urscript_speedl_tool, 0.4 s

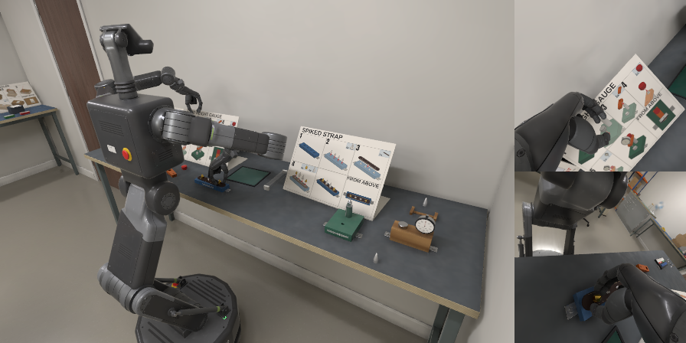R -223 657 1213, 0 100 1, -100 0 -7, 23, tips 15 28 125, 24 66 125, 6 65 125, -10 40 66, -22 39 59. L -363 397 1543, 0 100 0, -78 0 -62, 25, tips 15 -27 124, 24 -67 126, 6 -66 125, -10 -40 66, -21 -39 60. Base. Camera 699, -3 45 89, 100 7 0

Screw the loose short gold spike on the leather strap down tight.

speedl(in_tool([-0.002, -0.001, 0.000, 0.00, 0.00, -1.98]), a=5) # right
rq_move(195) # right
set_thumb([0.000, 0.000, 0.000]) # right
set_index([0.000, 0.000, 0.000]) # right
set_middle([0.000, 0.000, 0.000]) # right
set_ring([0.000, 0.000, 0.000]) # right
set_little([0.000, 0.000, 0.000]) # right
speedl(in_tool([-0.002, 0.000, 0.001, 0.00, 0.00, 0.00]), a=5) # left
rq_move(191) # left
set_thumb([0.000, 0.000, 0.000]) # left
set_index([0.000, 0.000, 0.000]) # left
set_middle([0.000, 0.000, 0.000]) # left
set_ring([0.000, 0.000, 0.000]) # left
set_little([0.000, 0.000, 0.000]) # left
set_base([0.000, 0.000, 0.000])
